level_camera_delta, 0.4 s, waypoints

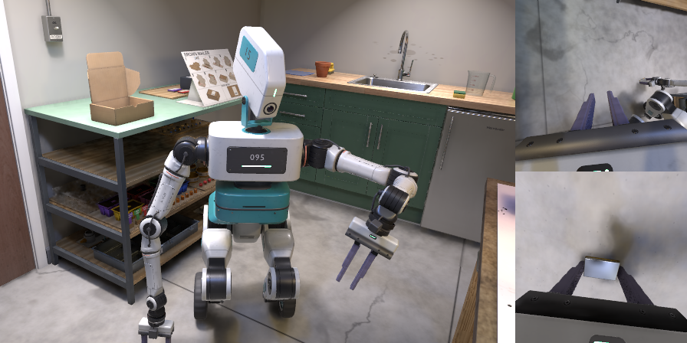R -337 1292 1188, -1 99 -13, 100 0 -9, 79. L 280 660 893, -36 93 -8, -86 -30 41, 30. Base. Camera 1307, 2 37 93, 100 -5 0

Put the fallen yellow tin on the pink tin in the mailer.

R500432500499500499490 L500498500500500500500 B500500500
